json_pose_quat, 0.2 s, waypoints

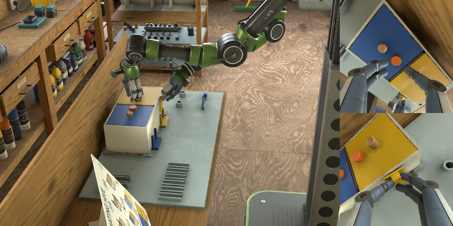R 593 127 138, 55 -2 -84, -44 -86 -27, 4, tips 0 -11 144, 12 16 147, -12 4 143. L 703 259 208, 1 1 -100, 64 -77 0, 33, tips 0 26 145, 12 -25 147, -12 -25 146. Base. Camera 235 1908 1089, 17 -85 -49, -99 -17 -4
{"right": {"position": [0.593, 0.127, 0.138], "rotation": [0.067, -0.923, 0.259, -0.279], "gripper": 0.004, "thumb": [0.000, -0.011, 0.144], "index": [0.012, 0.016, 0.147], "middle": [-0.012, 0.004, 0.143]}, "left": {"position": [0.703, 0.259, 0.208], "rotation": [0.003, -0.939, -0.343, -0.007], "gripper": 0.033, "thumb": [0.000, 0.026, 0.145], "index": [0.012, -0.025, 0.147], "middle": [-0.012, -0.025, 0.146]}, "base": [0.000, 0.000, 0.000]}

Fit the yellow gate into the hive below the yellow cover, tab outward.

{"right": {"position": [0.595, 0.134, 0.130], "rotation": [0.026, -0.930, 0.241, -0.277], "gripper": 0.000, "thumb": [0.000, -0.003, 0.141], "index": [0.012, -0.001, 0.140], "middle": [-0.012, 0.004, 0.142]}, "left": {"position": [0.704, 0.259, 0.207], "gripper": 0.034, "index": [0.012, -0.024, 0.147], "middle": [-0.012, -0.025, 0.147]}}
